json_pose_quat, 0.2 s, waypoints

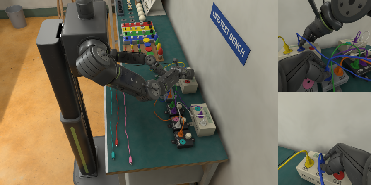R 574 169 97, 0 66 -75, 100 0 0, 0, tips 13 31 104, 13 51 105, 5 38 53, -9 36 47, -18 35 43. L 453 99 56, 0 -66 -75, -100 0 0, 1, tips 14 -30 104, 13 -49 106, 6 -38 53, -8 -36 47, -18 -35 42. Base. Camera 157 -894 1050, 8 70 -71, 99 -12 0
{"right": {"position": [0.574, 0.169, 0.097], "rotation": [0.247, -0.661, -0.664, -0.248], "gripper": 0.000, "thumb": [0.013, 0.031, 0.104], "index": [0.013, 0.051, 0.105], "middle": [0.005, 0.038, 0.053], "ring": [-0.009, 0.036, 0.047], "little": [-0.018, 0.035, 0.043]}, "left": {"position": [0.453, 0.099, 0.056], "rotation": [0.249, 0.660, -0.663, 0.249], "gripper": 0.001, "thumb": [0.014, -0.030, 0.104], "index": [0.013, -0.049, 0.106], "middle": [0.006, -0.038, 0.053], "ring": [-0.008, -0.036, 0.047], "little": [-0.018, -0.035, 0.042]}, "base": [0.000, 0.000, 0.000]}

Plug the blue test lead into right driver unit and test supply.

{"right": {"position": [0.572, 0.170, 0.087], "rotation": [0.247, -0.662, -0.664, -0.246], "thumb": [0.017, 0.062, 0.086], "index": [0.020, 0.020, 0.088]}, "left": {"position": [0.452, 0.100, 0.048], "rotation": [0.250, 0.661, -0.663, 0.247], "gripper": 0.000, "thumb": [0.019, -0.062, 0.085], "index": [0.021, -0.017, 0.087]}}
